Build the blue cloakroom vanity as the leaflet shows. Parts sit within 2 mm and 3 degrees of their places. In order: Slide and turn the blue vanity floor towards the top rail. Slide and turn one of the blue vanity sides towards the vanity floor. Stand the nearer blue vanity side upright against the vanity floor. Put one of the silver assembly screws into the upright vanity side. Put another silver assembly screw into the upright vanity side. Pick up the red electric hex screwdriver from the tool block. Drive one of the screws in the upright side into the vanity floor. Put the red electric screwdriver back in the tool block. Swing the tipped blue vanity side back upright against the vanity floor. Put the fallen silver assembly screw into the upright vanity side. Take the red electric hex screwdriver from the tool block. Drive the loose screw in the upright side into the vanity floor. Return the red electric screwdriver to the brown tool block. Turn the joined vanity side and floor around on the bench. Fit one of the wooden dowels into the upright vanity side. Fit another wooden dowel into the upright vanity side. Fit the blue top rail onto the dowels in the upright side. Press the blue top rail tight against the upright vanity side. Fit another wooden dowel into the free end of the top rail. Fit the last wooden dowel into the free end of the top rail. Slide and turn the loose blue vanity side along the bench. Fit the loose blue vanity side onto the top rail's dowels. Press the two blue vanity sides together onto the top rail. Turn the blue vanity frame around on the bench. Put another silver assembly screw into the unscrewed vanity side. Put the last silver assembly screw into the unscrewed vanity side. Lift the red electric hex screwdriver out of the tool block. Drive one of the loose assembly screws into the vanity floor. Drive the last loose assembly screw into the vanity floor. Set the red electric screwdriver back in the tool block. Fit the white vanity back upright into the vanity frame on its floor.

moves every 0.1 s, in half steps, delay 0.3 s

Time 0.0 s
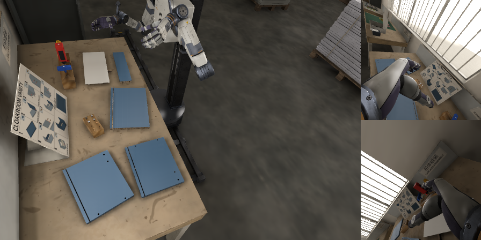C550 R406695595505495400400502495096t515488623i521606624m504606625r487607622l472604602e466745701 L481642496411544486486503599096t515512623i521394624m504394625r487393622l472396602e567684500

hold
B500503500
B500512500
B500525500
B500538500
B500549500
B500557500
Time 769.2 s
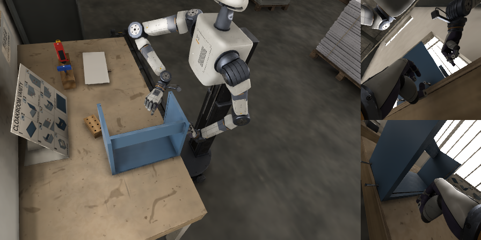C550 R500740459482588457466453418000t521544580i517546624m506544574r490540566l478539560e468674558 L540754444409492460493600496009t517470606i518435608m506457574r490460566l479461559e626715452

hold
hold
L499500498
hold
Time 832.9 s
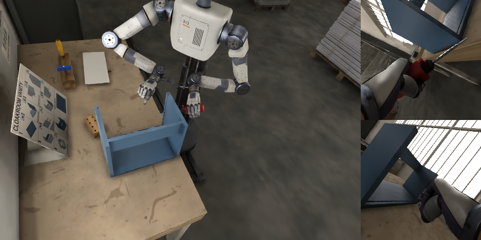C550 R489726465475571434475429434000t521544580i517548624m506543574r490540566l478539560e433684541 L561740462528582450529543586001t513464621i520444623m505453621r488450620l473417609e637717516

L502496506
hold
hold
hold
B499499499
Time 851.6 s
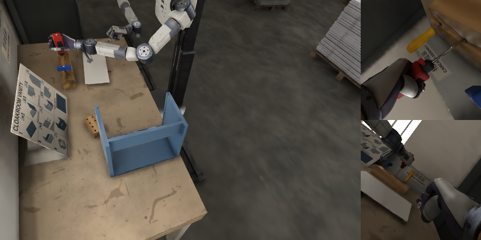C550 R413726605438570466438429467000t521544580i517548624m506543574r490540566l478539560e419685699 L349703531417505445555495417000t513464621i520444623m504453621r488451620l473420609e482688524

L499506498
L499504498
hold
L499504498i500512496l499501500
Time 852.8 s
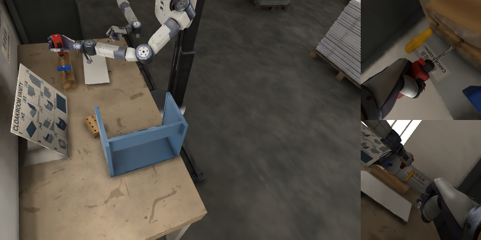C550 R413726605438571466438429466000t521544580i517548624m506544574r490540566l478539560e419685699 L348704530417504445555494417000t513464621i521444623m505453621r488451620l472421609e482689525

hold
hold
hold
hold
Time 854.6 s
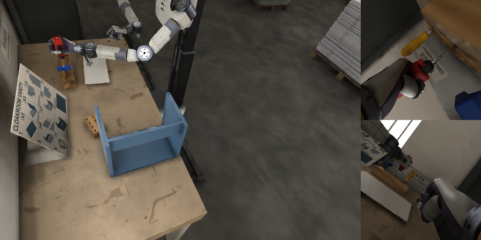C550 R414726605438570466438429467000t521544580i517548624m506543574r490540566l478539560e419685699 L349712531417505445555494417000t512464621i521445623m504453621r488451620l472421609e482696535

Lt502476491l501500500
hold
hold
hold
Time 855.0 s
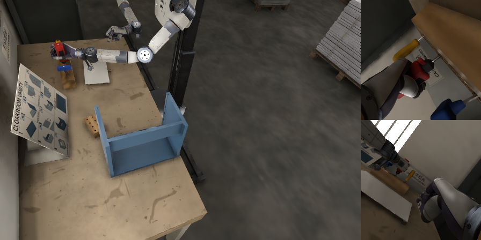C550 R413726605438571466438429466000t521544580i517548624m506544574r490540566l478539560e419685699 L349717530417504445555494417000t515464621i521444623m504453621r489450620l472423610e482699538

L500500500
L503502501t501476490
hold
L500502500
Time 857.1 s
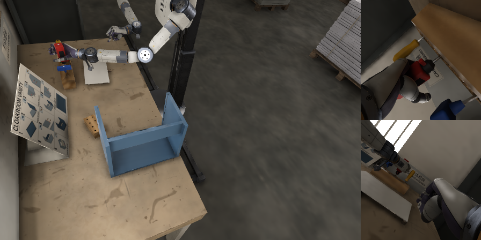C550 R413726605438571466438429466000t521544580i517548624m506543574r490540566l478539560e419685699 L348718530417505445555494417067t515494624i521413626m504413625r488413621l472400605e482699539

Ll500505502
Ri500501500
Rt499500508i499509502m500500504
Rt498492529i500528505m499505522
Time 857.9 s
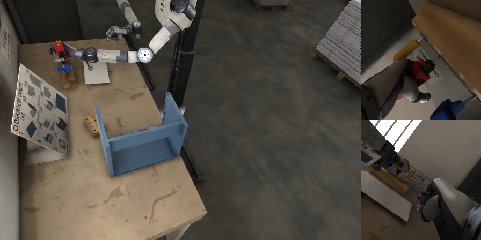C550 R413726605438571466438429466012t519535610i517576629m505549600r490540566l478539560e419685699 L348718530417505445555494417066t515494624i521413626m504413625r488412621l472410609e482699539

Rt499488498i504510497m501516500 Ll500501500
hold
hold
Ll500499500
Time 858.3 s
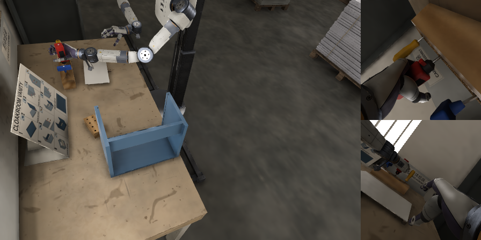C550 R413726605438571466438429466096t515489623i522603625m506603625r490540566l479539560e419685699 L348718530417505445555494417066t515494624i521413626m504413625r488412621l472411609e482699539

hold
hold
hold
hold
hold
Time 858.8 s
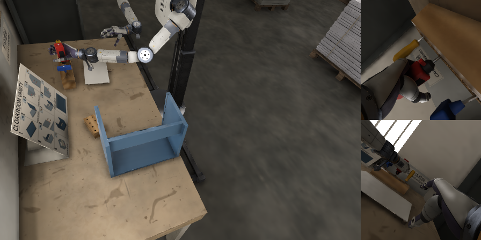C550 R413726605438571466438429466096t515487623i523602625m506606625r490540566l479539560e419685699 L348718530417505445555494417066t515494624i521413626m504413625r488412621l472410609e482699539

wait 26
R501500497t500518502i500489500m500488500 L513500509
R501502494500502500500 L528498518
R502502489t500515501i500490500m500488500 L548500531
R506502487500502500500t500511500i500490500m500488500 L562498541
R505502485500504500500t500512500i500489500m500488500 L568498544
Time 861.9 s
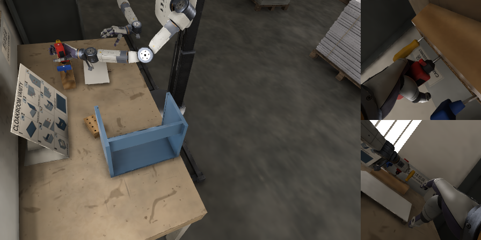C550 R413726605438571466438429467086t515497624i523596626m506599625r490540566l479539560e419685699 L350718531417505445555494417066t515494624i521413626m504413625r488412621l472410609e485700537

R505504485t500513500i500490500m500488500 L567492543503500501500t500493500i500504499m500506500r500506500l500504500
R505504485500504500500t500511500i500489500m500488500 L559484534509498499500t500487500i500510499m500512500r500512500l500511500
R505504485t500509500i500488500m500488500 L554476525515496498500i500511500m500511500r500512500l500511500
R505504485499502503500t500509500i500487500m500488500 L547466515521496496500t500496500i500503500m500501500r500505500l500505500e528476454
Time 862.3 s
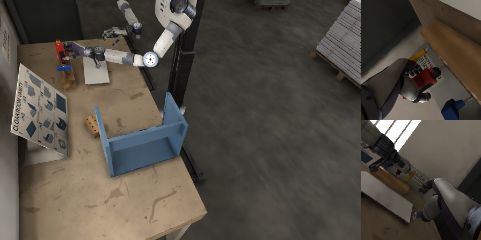C550 R414726602437571468437429468055t515513625i523582626m506584625r490540566l479539560e420688695 L362717539417505445555494417066t515494624i521413626m504413625r488412621l473411609e496703529

R503504486499504503500t501502499i500497499m500498499 L542458507526496496500t501486498i500507500m500502500r500502500l500502500
R505504485t501514496i499492498m500493498r500501498l500500498 L535444495530494495500t500497500i500502500r500501500l500501500
R505504485t500503499i500496499m500498499r500500499l500500499 L531438490535494495500t501486497i500510499m500507499
R503504486500502500500t501514496i499490498m500492498r500500498l500500498 L527436487536494494500t499505501i500500501m500501500
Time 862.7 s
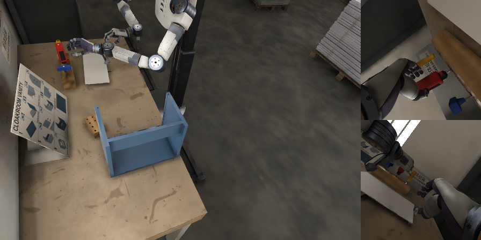C550 R415727599436570469437428469029t515525625i523568626m506569625r490540566l479539560e421690691 L373712544418513444557503418045t515482624i521422625m504422625r488424622l473422609e503699520

R503502486500504500500t502522492i499487496m499488496r500500497l501500497e501506476 L526436486538494493500i500498500
R505502485500504500500t500498501i500501501m500500501r500500501l501500501 L528434485538492493500
R504502483t500504500i500498500m500497500r500501500l501500500 L528434485538492493500i500499500
R505504485500504500500t499485505i501508502m501505503r500500502l500500502 L530434483538492493500
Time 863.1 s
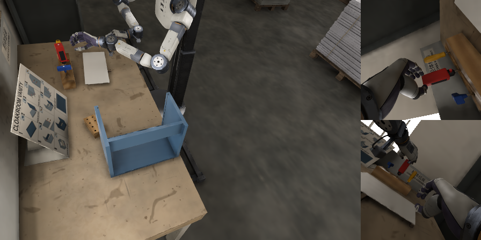C550 R415728596435570470437428471010t516537621i523560624m506564623r490540564l478539558e422692687 L379701542421530446561519423033t515475624i521428626m504427625r488425622l473423609e506691511

R505504485i501505501r500500502 L530436481538492493500
R505504485500504500500 L535438478536492494500
R502504485r500500501 L539442473537494495500
R504506481500502500500 L546446468539494494500
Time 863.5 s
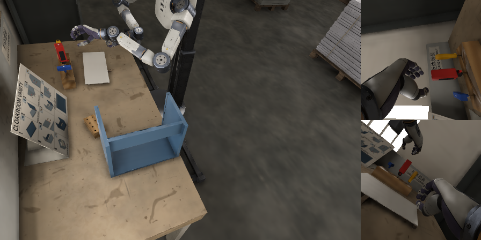C550 R416729593434570471436428472010t516536623i523561624m506562624r490540565l479539559e422694683 L385688539426548452566535433040t515480624i521426626m504425625r488425622l473423609e508684505

R506510480498504501500 L551450465538492493500
R506514475 L559452458538492493500
R504516473501504502500 L565454454538492493500e570446465
R504518469501504502500e511510462 L569458449538494493500
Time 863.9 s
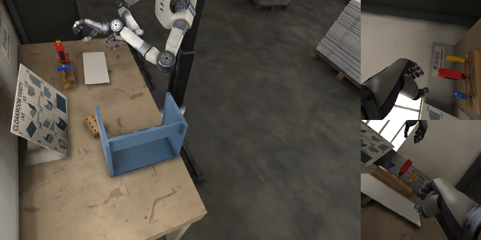C550 R417730590434570472436428473019t515529624i524564625m507564625r490540566l479539559e424696679 L394677533431562463571548448040t515480624i521426626m504425625r488425622l473423609e516677499

R506520465500504500500e514512458 L571460448536494494500
R507524462500504500500e518514458 L573460447538492493500
R506526461500504500500 L574460446538492493500
R506528461498504501500e532526465 L574460446538492493500
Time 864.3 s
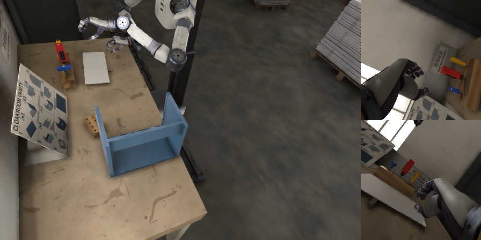C550 R418733584432569474436427476019t515529624i524564625m507564625r490540566l479539559e427698672 L407669525436574478576555465040t515480624i521426626m504425625r488425622l473423609e531665492

R506528461498504501500e539532473 L571464448536494494500
R506528461500504500500e537528469 L559470458530494495500
R504526462500504500500 L542478469521496496500
R503522467 L521488484512498497500
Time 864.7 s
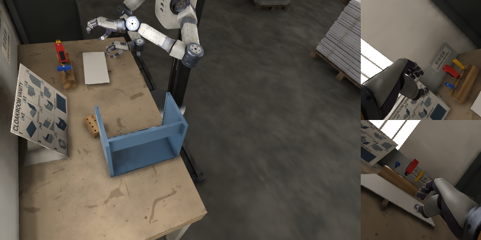C550 R419738576431568476435427478019t515529624i524564625m507564625r490540566l479539559e433703665 L422661514441581495580558484040t515480624i521426626m504425625r488425622l473423609e550651491

R502518477500502500500
hold
R501504497
L500500500
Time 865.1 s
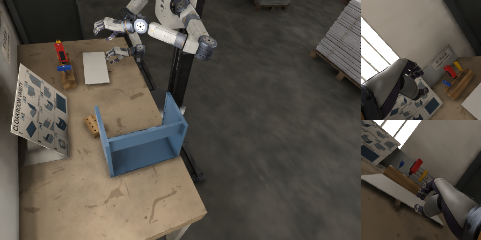C550 R420743569430568478435427479019t515529624i524564625m507564625r490540566l479539559e438706658 L430657509443582504582557494040t515480624i521426626m504425625r488425622l473423609e557644492

hold
hold
R496506498
R491512496
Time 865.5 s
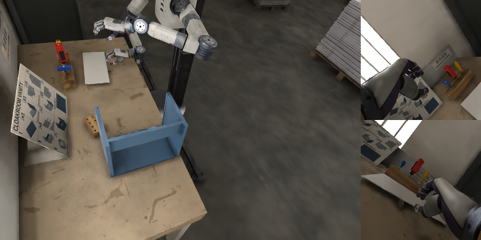C550 R420744569430568478435427480019t515529624i524564625m507564625r490540566l479539559e438706658 L430657509443582504582557494040t515480624i521426626m504425625r488425622l473423609e557644492

R485520495
R481526493
R479524492
R479516492
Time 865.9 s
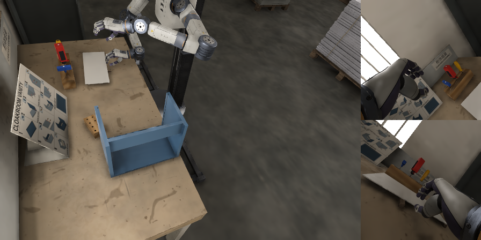C550 R418746568430568478435427480019t515529624i524564625m507564625r490540566l479539559e439707658 L430657509443582504582557494040t515480624i521426626m504425625r488425622l473423609e557644492

R480508494
R480504494
R480500494
R480500494e491490494
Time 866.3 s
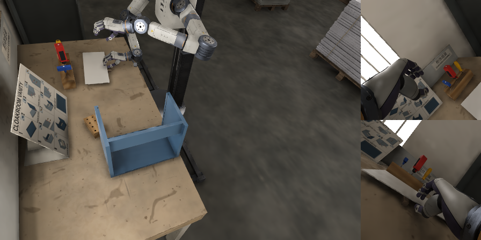C550 R414750566430568478435427480019t515529624i524564625m507564625r490540566l479539559e439707657 L430657509443582504582557494040t515480624i521426626m504425625r488425622l473423609e557644492

R485500495
R490502495
R494502499501500502500
R497500499
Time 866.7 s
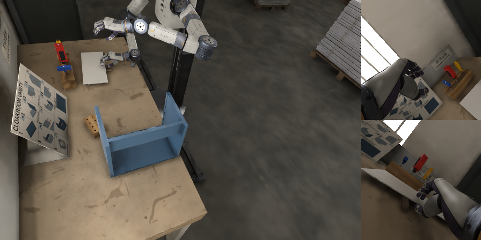C550 R410750565430568478435427480019t515529624i524564625m507564625r490540566l479539559e438705656 L430657509443582504582557494040t515480624i521426626m504425625r488425622l473423609e557644492

hold
Rt499499501
hold
Rt500504500i500497500m500496500
R500500500t500505500
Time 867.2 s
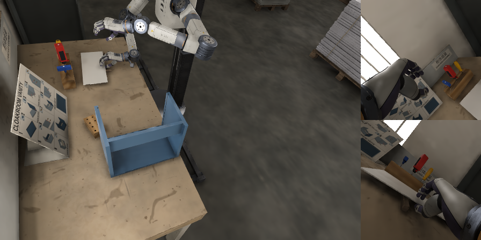C550 R409750565430568478435427479019t515530624i524564625m507564625r490540566l479539559e438705655 L430657509443582504582557494040t515480624i521426626m504425625r488425622l473423609e557644492

R500498500t500505500i500496500m500495500
Rt500504500i500496500m500495500
Rt500505500i500496500m500495500
R500498500t500503500i500496500m500498500
Rt500500499i500496500m500500499
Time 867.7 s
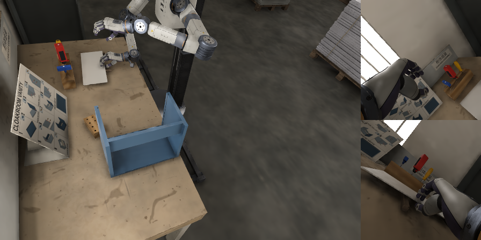C550 R409750565430568478435427479010t515535625i524560625m507559625r490540566l479539559e438705655 L430657509443582504582557494040t515480624i521426626m504425625r488425622l473423609e557644492

R500498500i500496500
Rt502522491i498492496m499489495r500500498l500500499
Rt505542478i496483491m498480490r500500497l500500498
Rt509552464i494476486m497474484r500500497l501500497
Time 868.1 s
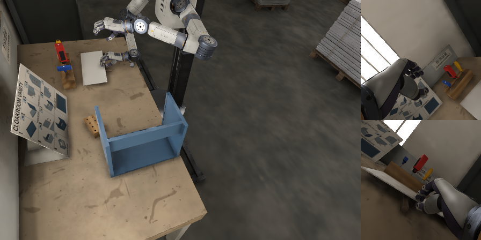C550 R409750565430568478435427479007t515535625i524556625m507558625r490540566l479539559e438705655 L430657509443582504582557494040t515480624i521426626m504425625r488425622l473423609e557644492

Rt508549465i495477487m497473483r500500497
R497500499r500500497l501501497
R497494499t508548466m497472482r500500497
R494484499501500497500i495476487r500500497l500500498
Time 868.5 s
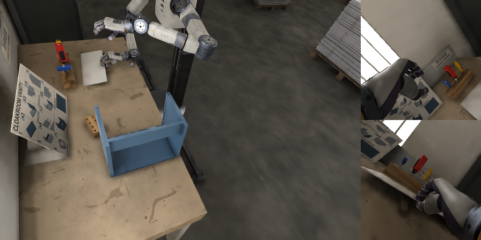C550 R409749565429567478436426480001t516540624i524555624m507557625r490540563l479539557e438705655 L430657509443582504582557494040t515480624i521426626m504425625r488425622l473423609e557644492

R492478498t508546467r500500497l500500498
R489472498500500500500
R486472497
R486470497499500503500r500501498l500501499
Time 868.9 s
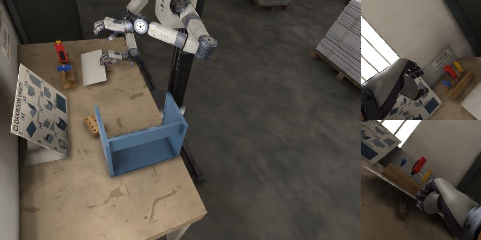C550 R409746565428566477437425481000t515542623i523555624m506557625r490540560l479540554e436704656 L430657509443582504582557494040t515480624i521426626m504425625r488425622l473423609e557644492

R485470495499500506500e483484499
R484470494500500507500
R484472494498500508500t508543470i495475486m498474482r499501499l500501499
R482472495496500509500
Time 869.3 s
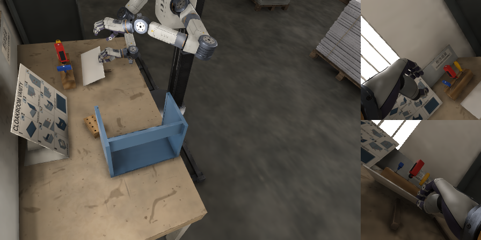C550 R406740564427564477439423481000t515543622i523555624m506555625r490540557l479540552e434702656 L430657509443582504582557494040t515480624i521426626m504425625r488425622l473423609e557644492

R482472495496500509500
R488468496498500508500t508541471i495474485m498473481r500502499
R497462499497500507500
R507456503
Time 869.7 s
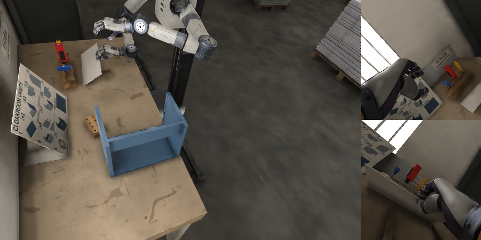C550 R403734563423559476444419482000t515545622i523555625m506555625r490541556l478542551e431700655 L430657509443582504582557494040t515480624i521426626m504425625r488425622l473423609e557644492

R512454504e483486504
R512460504t507539473i495472484m498472480e485486502
R509472504
R506486501
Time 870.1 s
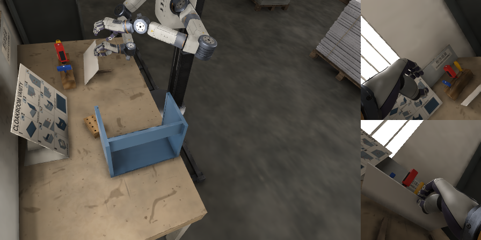C550 R402726563421556475446417483000t515545621i523556625m506556625r490543556l478542551e429698656 L430657509443582504582557494040t515480624i521426626m504425625r488425622l473423609e557644492

hold
hold
R500500500
hold
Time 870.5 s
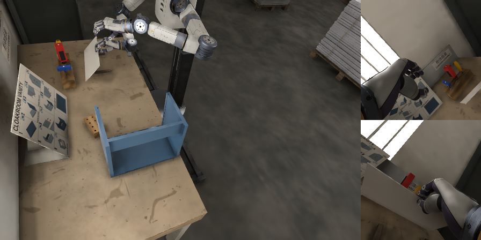C550 R404721563421556475446417483000t515545622i523556625m506556625r490543556l478542551e428697656 L430657509443582504582557494040t515480624i521426626m504425625r488425622l473423609e557644492

R497488499501496502500t507538474m498472479
R493468497503490501500
R488440496506482498500
R482414495508474497500e444442535
R477394493510468496500e436424541
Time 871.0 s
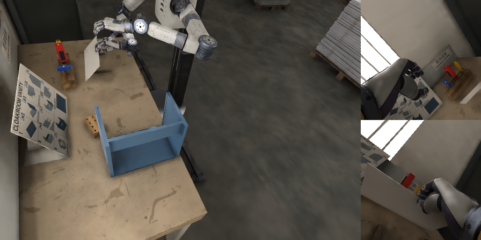C550 R404719563421556474447417482000t515545622i523556625m506556625r490543556l478542551e426695658 L430657509443582504582557494040t515480624i521426626m504425625r488425622l473423609e557644492

R477388493511466495500e439418546
R482390495512466493500t507538475m498471478e447418548
R487388499514466491500e452412547
R491392501514466489500e457408548
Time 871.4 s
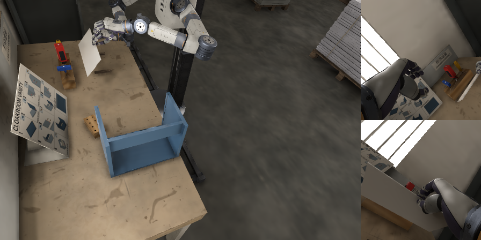C550 R400702561428560464450420468000t515545621i523556625m506556625r490543556l478542551e415682666 L430657509443582504582557494040t515480624i521426626m504425625r488425622l473423609e557644492

R495398503513466487500e464406549
R500406507512466485500e473406548
R505412511514468484500
R506416513513468483500t506537476i494472483m498471477
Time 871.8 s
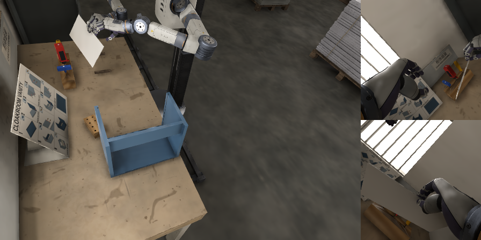C550 R398681561442568455454427449000t515545622i523556625m506555625r490543556l478542551e406664675 L430657509443582504582557494040t515480624i521426626m504425625r488425622l473423609e557644492

R507424515512466481500
R505432516510466482500
R504436517508464486500e505416549 Le500502500
R501444516505464490500
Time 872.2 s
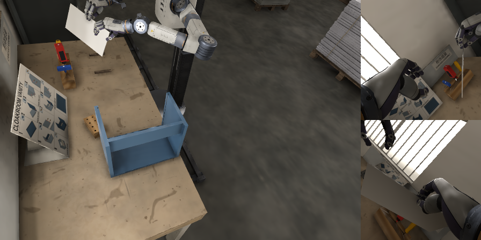C550 R400664563461578450460437433000t515545622i524556625m506555625r490543556l478542551e403646684 L430657509443582504582557494040t515480624i521426626m504425625r488425622l473423609e557644492

R495448515503462493500
R491456513501464497500
R485462510498468501500
R483468506497470502500e509466514
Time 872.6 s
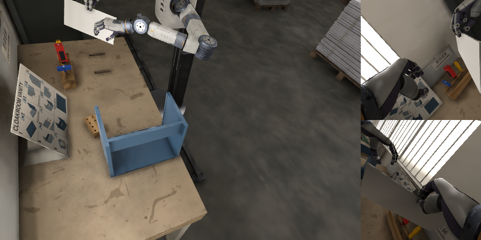C550 R401652566481583447474444422000t515545622i524556625m506555625r490543556l478542551e405631693 L430657509443582504582557494040t515480624i521426626m504425625r488425622l473423609e557644492

R483474504496476505500e502498506
R485480502496480505500m497470476e496524500
R491490501498488504500
hold
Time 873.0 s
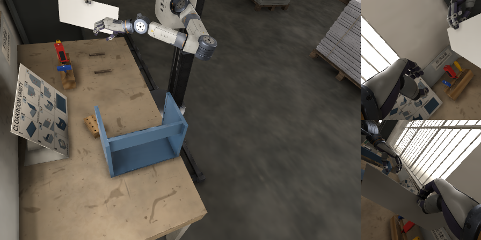C550 R399644567493582443492443418000t515545622i524556625m506555625r490543556l478542551e407623696 L430657509443582504582557494040t515480624i521426626m504425625r488425622l473423609e557644492

R503500501500498500500
hold
hold
hold
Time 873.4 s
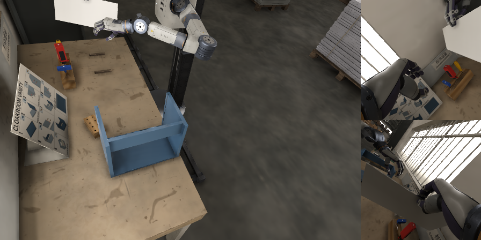C550 R397642567495581442499441419000t515545622i524556625m507555625r490543556l478542551e406626696 L430657509443582504582557494040t515480624i521426626m504425625r488425622l473423609e557644492

B500502502
B500509509
B500521519
Ri493471483m497470475 B501533531
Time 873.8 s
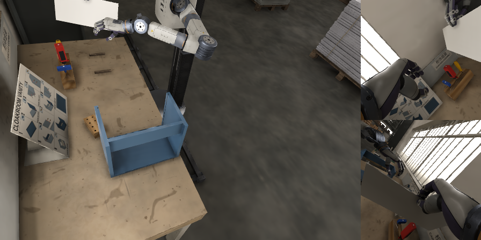C550 R398642567496581442499441419000t515545622i524556625m507555625r490543556l478542551e406627696 L430657509443582504582557494040t515480624i521426626m504425625r488425622l473423609e558644492

B502544541
B503553549
B505561555
B508564559
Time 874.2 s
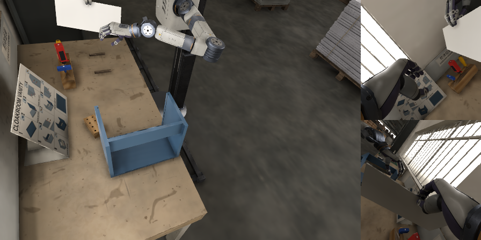C550 R408642547501581441506441419000t515545622i524555625m506555625r490543556l478542551e406627675 L444657491443582499582557500040t515480624i521426626m504425625r488425622l473423609e573644483

B511566562
B514566562
B516563560
B518557556
